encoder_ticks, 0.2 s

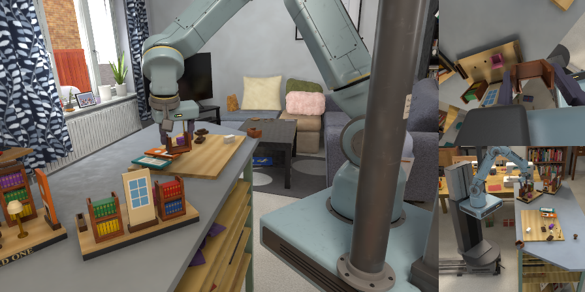R joints -24 24 36 113 -52 56 76, 379 340 185, 25 -4 -97, -14 -99 0, 57. Torso joints 563. Camera -281 599 393, 80 -50 -32, -54 -84 -4
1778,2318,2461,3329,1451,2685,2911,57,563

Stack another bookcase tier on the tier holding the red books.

1706,2328,2469,3319,1437,2704,2949,54,563
